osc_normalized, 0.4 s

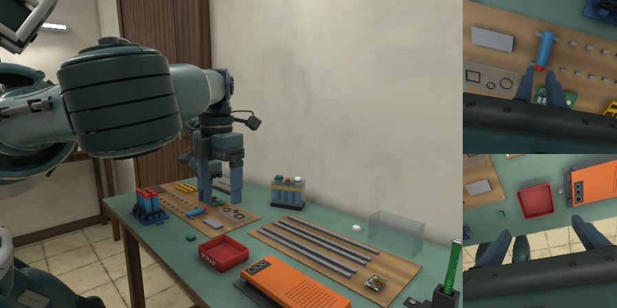R 357 -337 158, 0 0 -100, 0 -100 0, 99. L 467 -104 46, -8 0 -100, -1 100 0, 21. Base. Camera 47 -775 347, 61 77 -21, 78 -62 -3

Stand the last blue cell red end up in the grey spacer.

[0.000, 0.000, 0.000, 0.000, 0.000, 0.000, -0.80, 0.006, 0.006, -0.077, 0.000, 0.000, 0.000, 0.63, 0.000, 0.000, 0.000]
